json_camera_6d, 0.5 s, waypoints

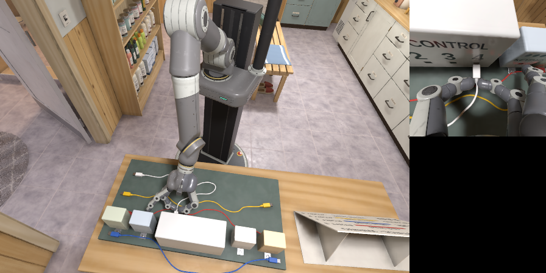R -112 289 831, -23 94 27, -97 -24 3, 5, tips 0 -19 159, 30 101 173, 0 9 160, -30 102 174. Base. Camera 886, 4 -63 -78
{"arm": {"position": [-0.112, 0.289, 0.831], "rotation": [-0.090, 0.252, -0.964, -0.970, -0.241, 0.028], "gripper": 0.005, "thumb": [0.000, -0.019, 0.159], "index": [0.030, 0.101, 0.173], "middle": [0.000, 0.009, 0.160], "ring": [-0.030, 0.102, 0.174]}, "base": [0.000, 0.000, 0.000]}

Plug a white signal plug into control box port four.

{"arm": {"position": [-0.114, 0.299, 0.822], "rotation": [-0.087, 0.247, -0.965, -0.970, -0.243, 0.026], "gripper": 0.000, "thumb": [0.000, -0.012, 0.155], "index": [0.030, 0.095, 0.176], "middle": [0.000, 0.000, 0.155], "ring": [-0.030, 0.108, 0.170]}, "base": [0.000, 0.000, 0.000]}
